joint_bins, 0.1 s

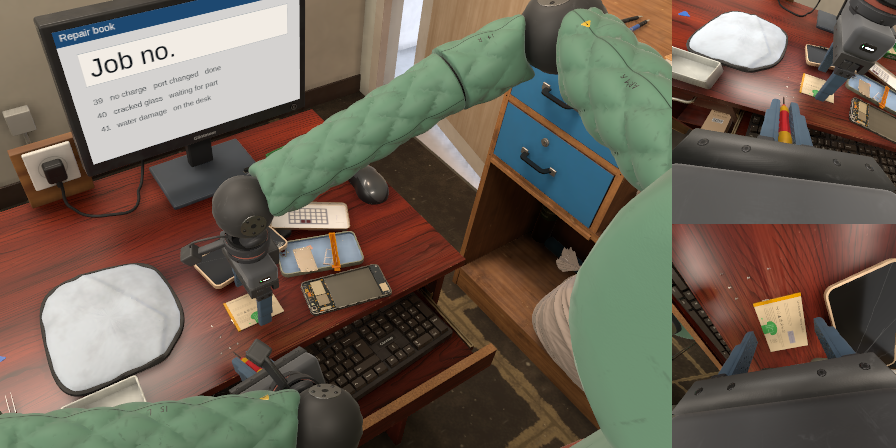R joints 90 28 -114 109 81 -67 -6, 668 -21 29, 0 0 -100, 100 -2 0, 80. L joints 67 32 -111 137 -4 -110 -70, 538 49 70, 86 9 -50, 10 -99 0, 13. Torso joints 660. Base. Camera 95 211 824, 58 -40 -71, -53 -85 4

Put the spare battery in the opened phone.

127 128 128 128 128 128 129 186 128 128 128 128 128 128 128 0 128 128 128 128
